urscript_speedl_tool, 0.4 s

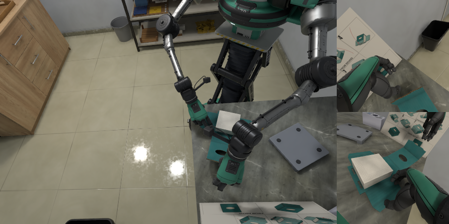R 91 815 470, 32 95 4, 26 -5 -97, 53, tips 15 14 124, 23 82 125, 6 81 125, -10 40 66, -21 39 59. L 100 704 185, -6 98 20, 34 -17 93, 41, tips 15 -19 124, 24 -75 125, 6 -74 125, -10 -40 66, -22 -39 60. Base. Camera 834, -10 83 54, 99 12 0

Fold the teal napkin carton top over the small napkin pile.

speedl(in_tool([0.003, 0.001, -0.008, 0.00, 0.00, 0.00]), a=5) # right
rq_move(74) # right
set_thumb([-0.001, -0.005, 0.000]) # right
set_index([0.000, 0.000, 0.000]) # right
set_middle([0.000, 0.003, -0.002]) # right
set_ring([0.000, 0.000, 0.000]) # right
set_little([0.000, 0.000, 0.000]) # right
speedl(in_tool([0.000, 0.000, 0.000, 0.00, 0.00, 0.00]), a=5) # left
rq_move(147) # left
set_thumb([0.000, 0.000, 0.000]) # left
set_index([0.000, 0.000, 0.000]) # left
set_middle([0.000, 0.000, 0.000]) # left
set_ring([0.000, 0.000, 0.000]) # left
set_little([0.000, 0.000, 0.000]) # left
set_base([0.000, 0.000, 0.000])
